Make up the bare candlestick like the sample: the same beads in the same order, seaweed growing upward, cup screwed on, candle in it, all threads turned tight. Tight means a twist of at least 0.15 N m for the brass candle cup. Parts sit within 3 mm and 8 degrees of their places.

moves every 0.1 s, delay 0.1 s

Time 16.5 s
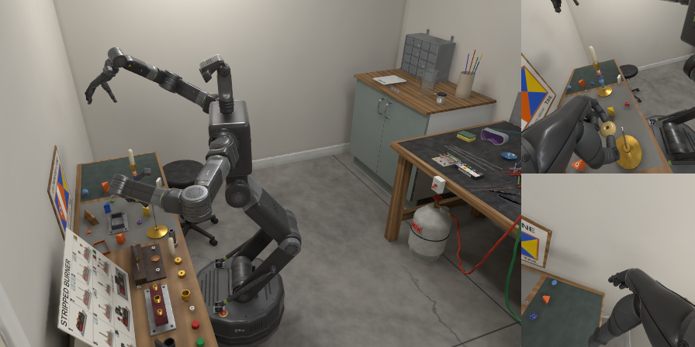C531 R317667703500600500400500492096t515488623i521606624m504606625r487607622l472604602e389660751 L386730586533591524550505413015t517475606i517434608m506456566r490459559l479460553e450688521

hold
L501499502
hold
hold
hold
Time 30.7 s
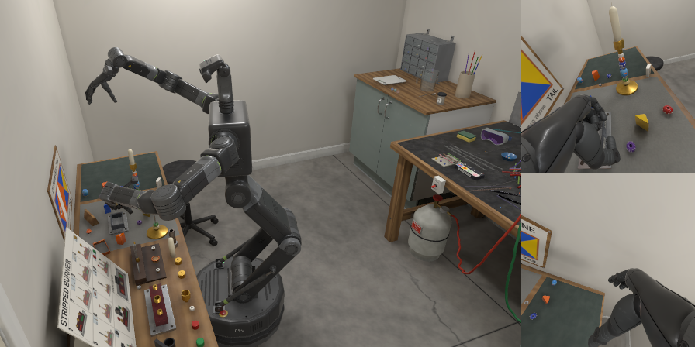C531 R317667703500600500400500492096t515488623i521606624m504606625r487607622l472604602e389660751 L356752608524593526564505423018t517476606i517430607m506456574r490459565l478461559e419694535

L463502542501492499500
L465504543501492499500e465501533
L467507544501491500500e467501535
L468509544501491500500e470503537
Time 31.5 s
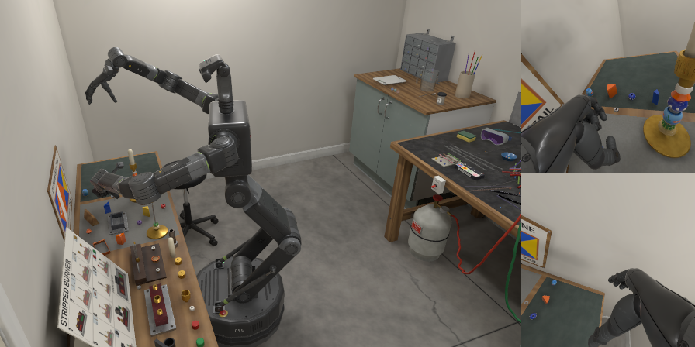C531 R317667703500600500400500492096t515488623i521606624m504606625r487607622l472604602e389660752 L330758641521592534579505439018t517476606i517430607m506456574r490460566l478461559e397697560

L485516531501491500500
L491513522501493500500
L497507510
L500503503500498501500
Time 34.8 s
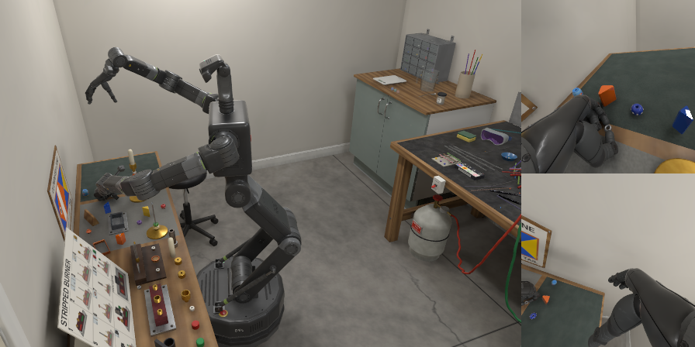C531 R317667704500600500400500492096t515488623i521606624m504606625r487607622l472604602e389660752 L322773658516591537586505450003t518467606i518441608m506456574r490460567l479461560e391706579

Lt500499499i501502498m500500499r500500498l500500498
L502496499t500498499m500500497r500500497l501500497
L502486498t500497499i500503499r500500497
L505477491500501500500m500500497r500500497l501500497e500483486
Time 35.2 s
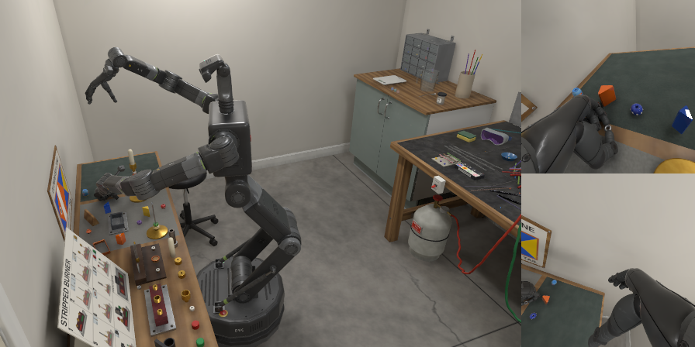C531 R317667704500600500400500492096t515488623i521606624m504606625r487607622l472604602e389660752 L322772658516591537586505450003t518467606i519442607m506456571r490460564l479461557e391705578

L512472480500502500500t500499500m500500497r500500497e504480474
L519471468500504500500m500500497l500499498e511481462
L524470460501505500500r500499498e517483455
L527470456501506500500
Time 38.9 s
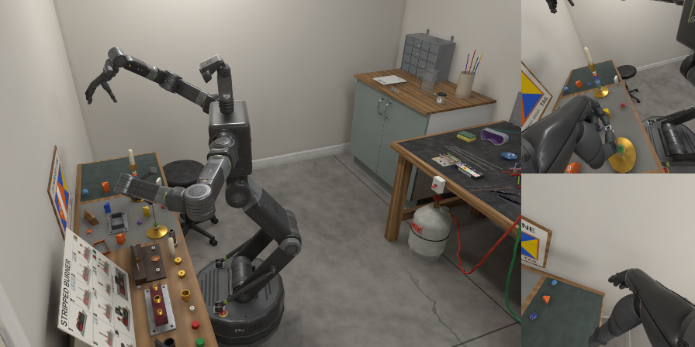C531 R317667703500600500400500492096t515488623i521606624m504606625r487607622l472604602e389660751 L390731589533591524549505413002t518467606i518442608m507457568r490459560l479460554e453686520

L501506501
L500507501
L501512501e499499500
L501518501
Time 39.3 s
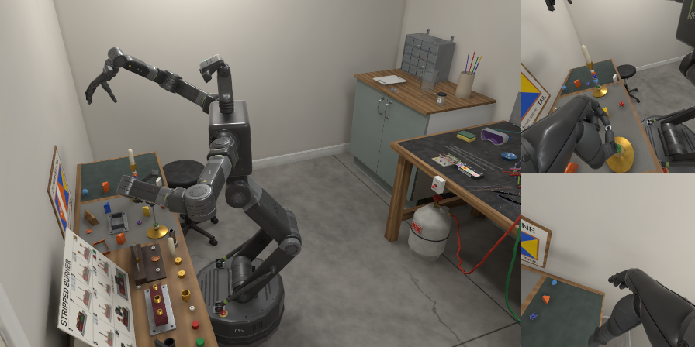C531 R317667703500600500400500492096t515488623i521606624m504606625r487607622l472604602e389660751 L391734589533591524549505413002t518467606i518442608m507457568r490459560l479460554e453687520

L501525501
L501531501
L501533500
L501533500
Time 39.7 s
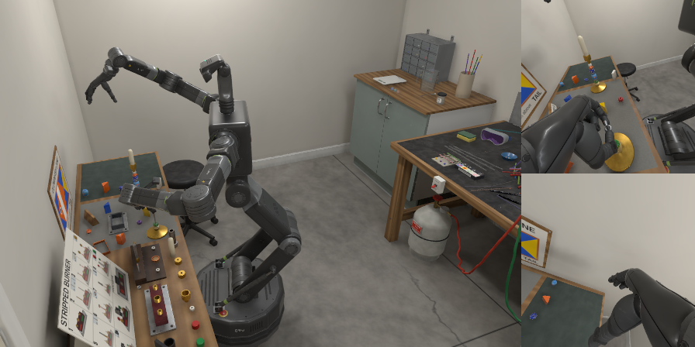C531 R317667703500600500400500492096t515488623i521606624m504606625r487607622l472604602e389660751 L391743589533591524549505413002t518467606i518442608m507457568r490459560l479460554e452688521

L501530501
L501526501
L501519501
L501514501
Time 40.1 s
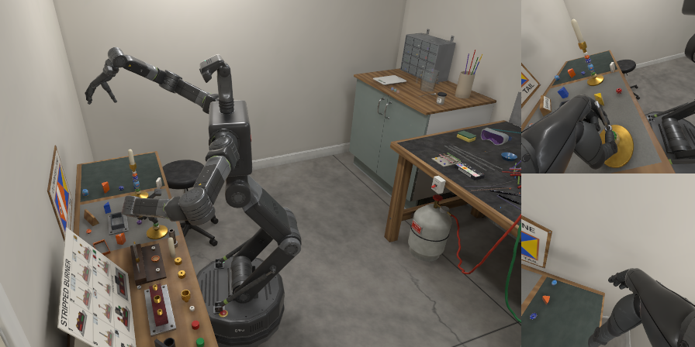C531 R317667703500600500400500492096t515488623i521606624m504606625r487607622l472604602e389660751 L391756589533591524549505413002t518467606i518442608m507457568r490459560l479460554e450691521

L501507501
hold
hold
hold
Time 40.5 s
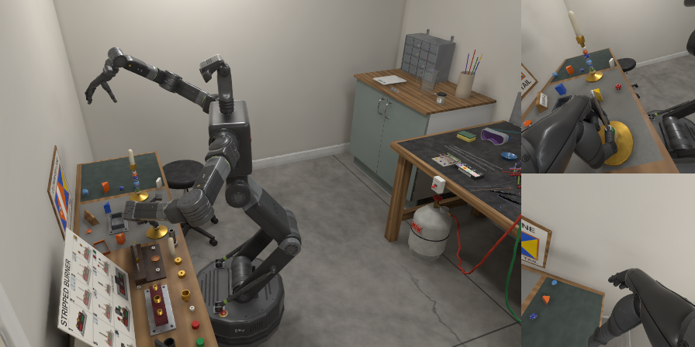C531 R317667703500600500400500492096t515488623i521606624m504606625r487607622l472604602e389660751 L391760589533591524549505413002t518467606i518442608m507457568r490459560l479460554e449692522

Rm500499500
Ri498500500m500485500r500492501l500499501
Ri496500500m500453485r500462496l502480507
Ri495500500m501445465r502438471l505448498
Rm502460454r502448450l507438471
Ri498500500m502484465r503475452l505460452
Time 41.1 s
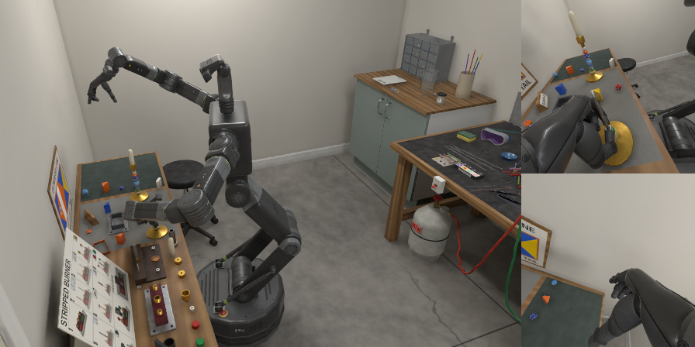C531 R317667703500600500400500492080t515488623i517606624m504560609r487565615l474578609e389660751 L391760589533591524549505413002t518467606i518442608m507457568r490459560l479460554e449692521

hold
Rl500501483
Rl500501497
R500505499499501500500t500505501i500495501r500501499l500501498 Lt500499499i500502499
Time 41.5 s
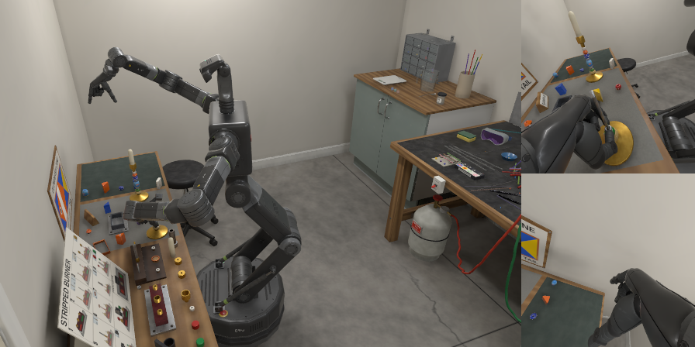C531 R317667703500600500400500492072t515488623i515605624m506544575r490540567l478539561e389660751 L391760589533591524549505413002t518467606i518442608m507457568r490459560l479460554e449692521

R497514494498503500500t500511501i500489501 L501499501500499500500t500501500i500501500
R493528489496505500500t500512501i500488501 Li500499500
R490540483495507501500t500511499i500488495 L501499501500500500500t500502500i500498500
R488549480494509501500t500510494i500487487 L497498498t500503500i500497500
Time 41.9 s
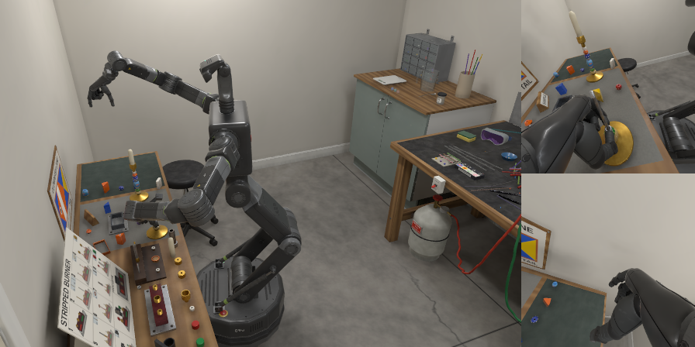C531 R315672701500600498400500495057t515498624i515595625m506544575r490541566l478539560e389663751 L391760589533591524550505414003t518467606i518442609m507457568r490459560l479460554e449692521

R487552478493510501500t500512486i500487483 L490495494t500503500i500497500
R487552477492510501500t501511484i501490488 L482490490t499505500i499493499m500500503r500500502l500500502
R487553477493510502500t501509488i501497495 L476486487499500500500t499503500m500500504l500501503e485496503
R487553477493510502500i500497499 L471482485498500501500m500500505r500500503l500501504
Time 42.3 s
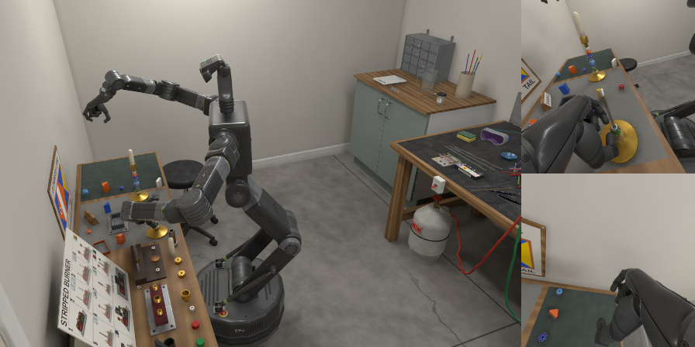C531 R310692692498599489400499508032t516513612i516577609m506544575r490541566l478539560e386673750 L388758587533591524550505413009t518471606i518437608m507457568r490459561l479460555e448692522

R487553478493510503500t500503498i500497500 L466478483497500501500
R488553478493510503500t500502499i500498499 L463475482497500501500m500500502r500500502
R488553478493510503500t500509498i501493497m500500497r500500498l501500498 L462473481497500502500r500500502
R487553478493510503500t500501500i500498500m500499500r500499500l501500500 L463474481497500502500l500500501
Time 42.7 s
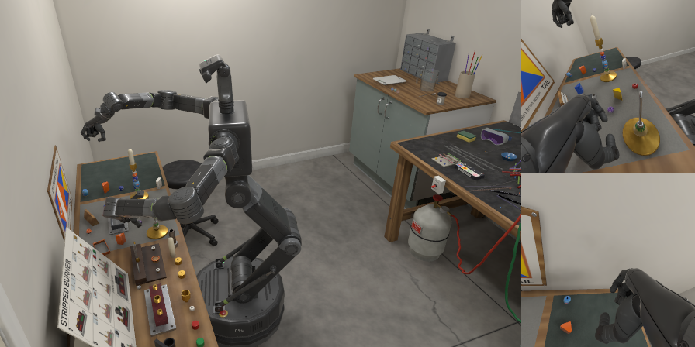C531 R304713682493598480402497522025t516519606i516574607m506544575r490541566l478539560e383684746 L374751580532592522550503413013t517473606i517433607m507457573r490459564l478461559e440691524

R487552478493510503500t500505499i501494499m500500498r500500498l501500499 L465475482496500501500m500500501r500501501
R488552477494510503500t500497501i499503502m500500501r500500501l500500501 L470479485497500501500r500501501e475493511
R488553477494511504500 L478484489497500501500e480493509
R489552478494510504500 L488490494l501500500e490495505
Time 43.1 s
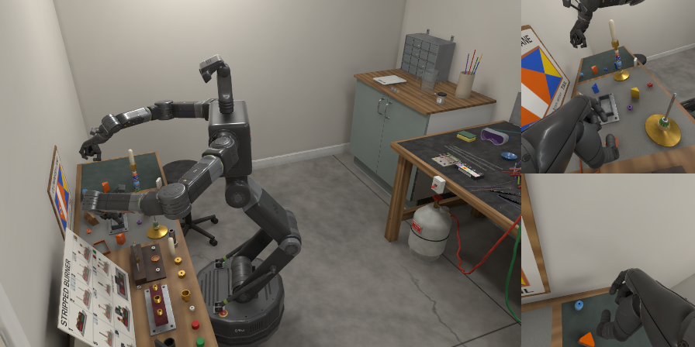C531 R298734673487595473406497535018t516524605i517569606m506544573r490540565l479539559e380694738 L360741573530594518550501413013t517473606i517433607m507457574r490460566l478461560e430689528

R489551479494510504500 Le494499503
R490542482495508504500 L500497501
R493532486496507503500
R496521492498504502500
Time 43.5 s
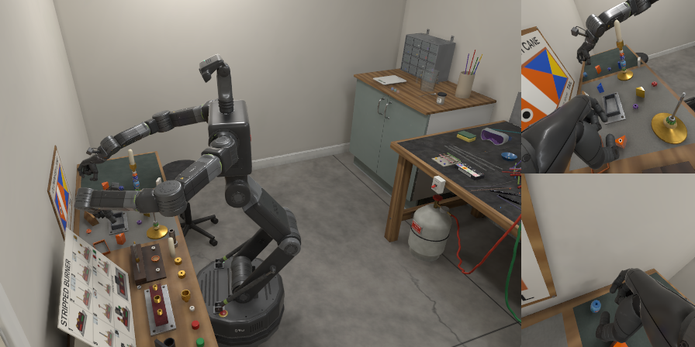C531 R293754664478592468412496547023t516521606i516573608m506544574r490540566l479539560e380705726 L357739571530594517550500413013t517473606i517433607m507457574r490460566l479461560e428688529

hold
hold
hold
hold
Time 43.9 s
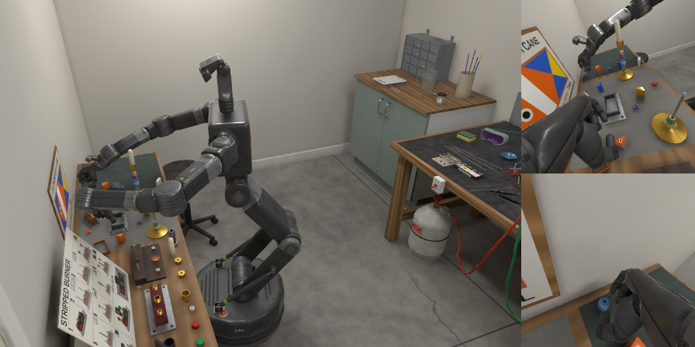C531 R292759662476591467414495550023t516521606i516573608m506544574r490540566l479539560e380708722 L357739571530594517550500413013t517473606i517433607m507457574r490460566l479461560e428688529

R501499501
hold
hold
R501498502
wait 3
R496506501t500502500i500498500
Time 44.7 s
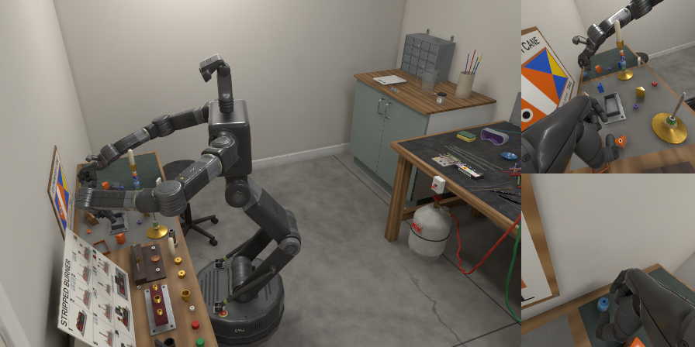C531 R292759662476591468414495550023t516521606i516573608m506544574r490540566l479539560e380708722 L357739571530594517550500413013t517473606i517433607m507457574r490460566l479461560e428688529

R491514501t500503500i500496499r500500499l500500499
R491522501t500502500i500499500r499500500l500499500e499504485
R494523501
R498520502i500501500
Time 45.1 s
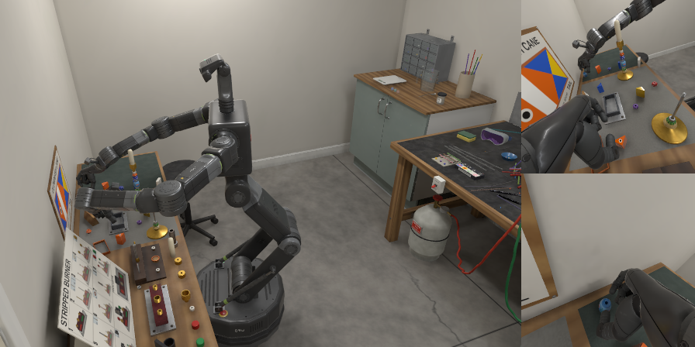C531 R288766662476591468414495550019t516523606i517571608m506544574r490540566l479539559e380709717 L357739571530594517550500413013t517473606i517433607m507457574r490460566l479461560e428688529

R500515502 L501498501
R501508501r501500500
hold
hold
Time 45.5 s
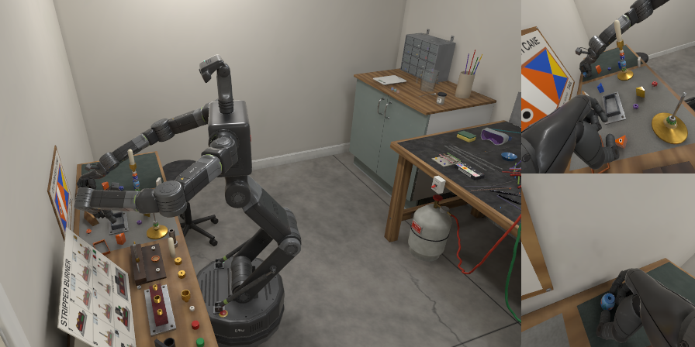C531 R288771662476591468414495550020t516523606i517571608m506544574r490540566l478539560e380711716 L357739571530594517550500413013t517473606i517433607m507457574r490460566l479461560e428688529

R501499501
hold
Rt501505500i501495500
hold
Ri501495500
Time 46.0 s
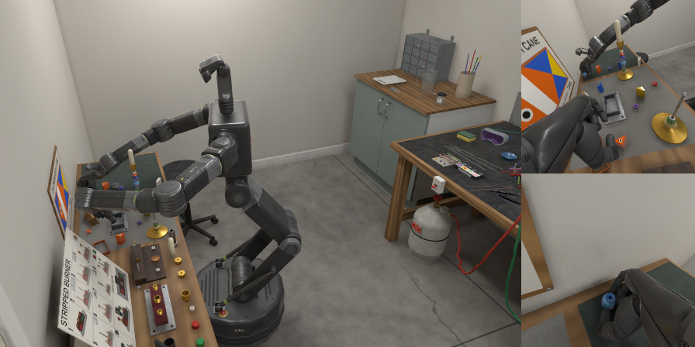C531 R288771662476591468414495550016t517525606i517569608m506544574r490540566l479539560e381711716 L357739571530594517550500413013t517473606i517433607m507457574r490460566l479461560e428688529

Ri500495500
Rt500501500i500495500
Rt500498499i500499499
Rt500501499i501498498m500500497r500500497l501501498
hold
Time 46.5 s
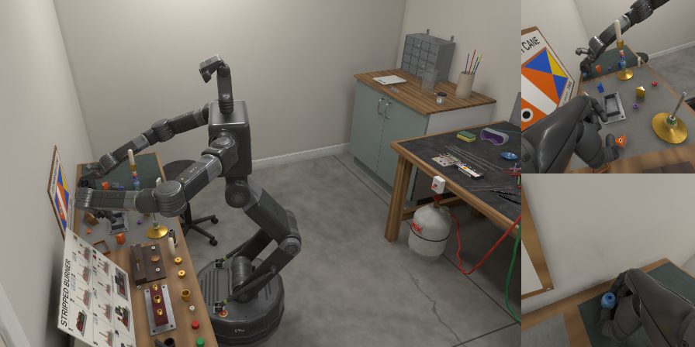C531 R288771662476591468414495550013t517526606i518564608m506544574r490540566l479539560e381711716 L357739571530594517550500413013t517473606i517433607m507457574r490460566l479461560e428688529

R501494501t500504499i500497499m500500497r500500497l501500497
R501485501m500500497r500500497l500500497
R504474500500499501500i500496499m500500497
R509466499500496500500m500500497r500500497l500500498
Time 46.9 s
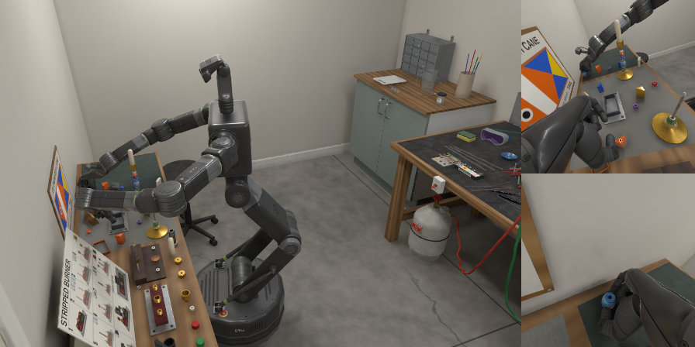C531 R288769662476591468414495550011t517528606i518564607m506544570r491540562l479539556e380710716 L357739571530594517550500413013t517473606i517433607m507457574r490460566l479461560e428688529

R516459498500492500500m500500497r499500497l500501498
R520452496500489500500m500500497r499501498
R524449493499487500500
R526449490500485500500t500502499m500501498r500501499l500501499
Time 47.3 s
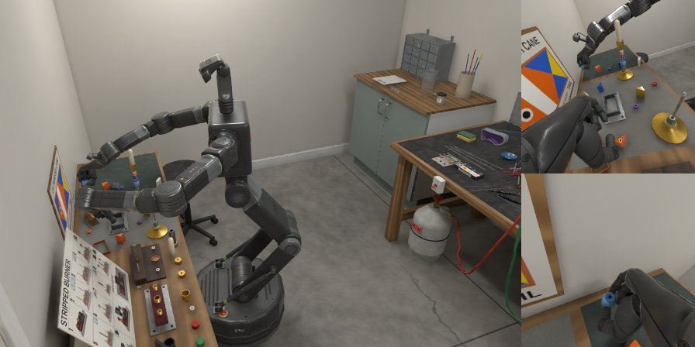C531 R293754660478591466410494542011t517529606i518564607m506544566r490540559l479540554e379704726 L357739571530594517550500413013t517473606i517433607m507457574r490460566l479461560e428688529

R528450486500484499500
R530453482500483499500
R532456478500483499500r500501499
R534461475500482500500
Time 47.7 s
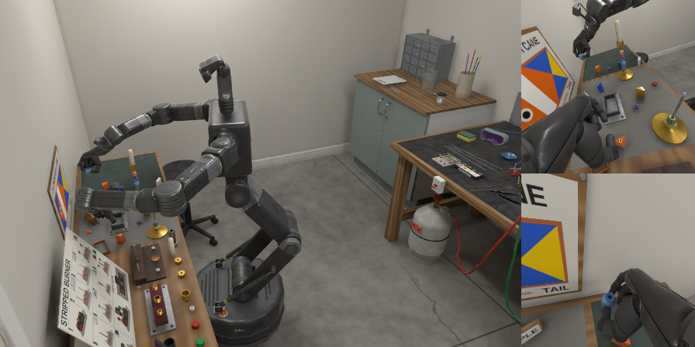C531 R303736655486591462403494523011t517529606i518565608m506545564r490541558l478541553e379695734 L357739571530594517550500413013t517473606i517433607m507457574r490460566l479461560e428688529

R536465472499482500500
R538470470499482500500
R540476468500483499500
R541482466500483499500
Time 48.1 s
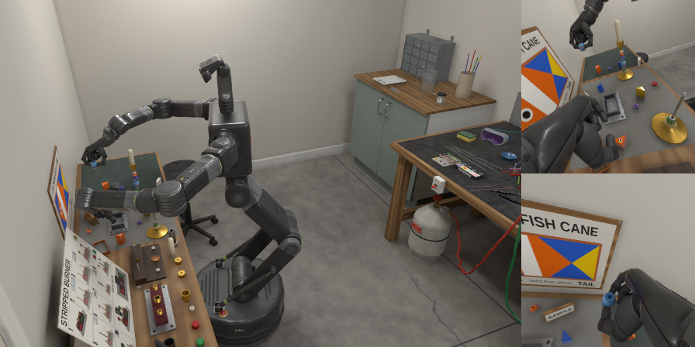C531 R319721642496591459400494497011t517529606i518565608m506545564r490542557l478541553e379688734 L357739571530594517550500413013t517473606i517433607m507457574r490460566l479461560e427688529

R543488465500484500500
R544492464500484500500
R545496465500485500500
R545499466499486500500
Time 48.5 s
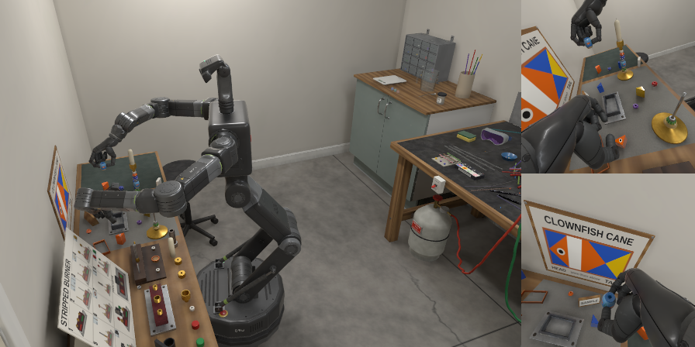C531 R334717630504591460403494478011t517529606i518565608m506545564r490542557l478541553e378687731 L357739571530594517550500413013t517473606i517433607m507457574r490460566l479461560e427688529

R546503467499486500500
R546506467500487499500
R547508468500488499500
R547509469500488500500
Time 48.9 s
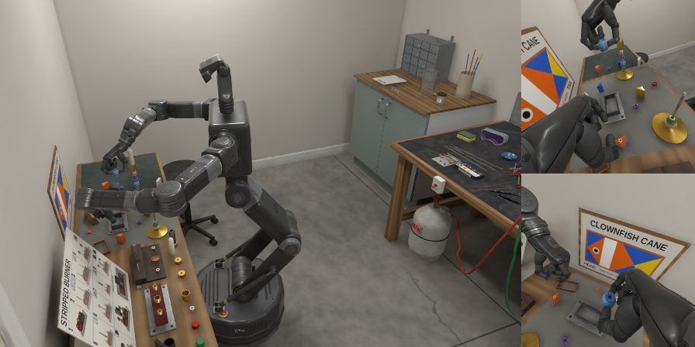C531 R353719614513591461409495458011t517529606i518565608m506545564r490542557l478541553e376688721 L357739571530594517550500413013t517473606i517433607m507457574r490460566l479461560e427688529

R547511471500488500500
R548512471500489500500
R547513473499490500500
R545514475499491500500
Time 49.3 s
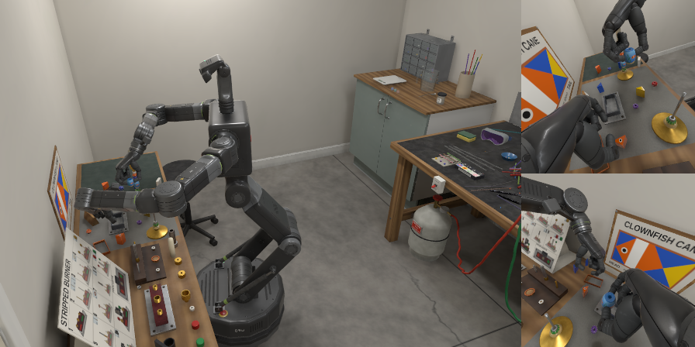C531 R370723603518591464416495446011t517529606i518565608m506545564r490542557l478541553e376690714 L357739571530594517550500413013t517473606i517433607m507457574r490460566l479461560e427688529

R539512479499492500500
R530508484500494500500
R519505491500496500500
hold
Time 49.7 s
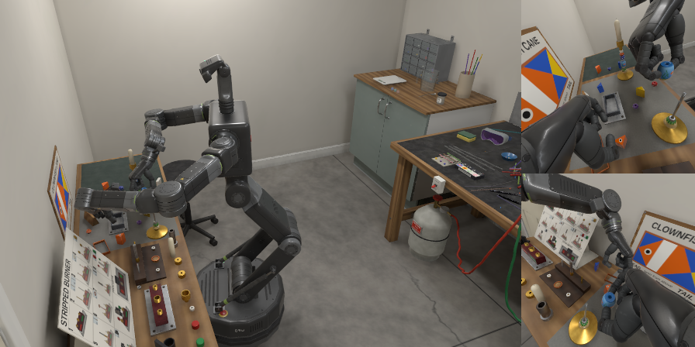C531 R385728594521591465422495438011t517529606i518565608m506545564r490542557l478541553e377693704 L357739571530594517550500413013t517473606i517433607m507457574r490460566l479461560e427688529

R503500500
R501498501
hold
hold
